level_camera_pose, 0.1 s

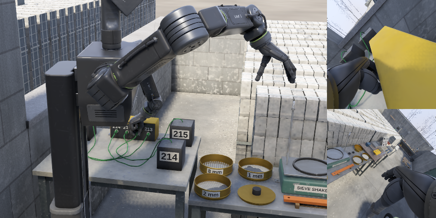R 340 330 1266, 0 100 0, 100 0 -3, 81, tips 13 -10 103, 18 89 104, 3 90 105, -11 90 102, -24 88 86. L -127 819 2017, 0 100 0, 99 0 -13, 8, tips 11 -27 105, 20 -47 106, 4 -49 105, -9 -36 47, -18 -35 43. Base. Camera 867, 0 32 95, 100 -1 0
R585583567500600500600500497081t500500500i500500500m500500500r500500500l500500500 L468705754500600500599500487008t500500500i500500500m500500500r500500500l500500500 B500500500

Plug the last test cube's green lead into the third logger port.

L468705754500600502599500486010i500499499m499499499
